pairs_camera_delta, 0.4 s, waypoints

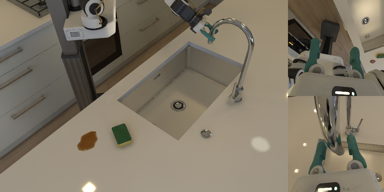R 308 -273 1190, 79 59 17, -38 69 -62, 49. L 124 -655 1365, 5 68 73, 7 73 -68, 72. Camera 1913, -5 -68 -73

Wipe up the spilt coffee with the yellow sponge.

R: position x=-1 y=-1 z=+0 | L: position x=-1 y=-1 z=+0 rotation rx=-0.1 ry=+0.1 rz=-0.1
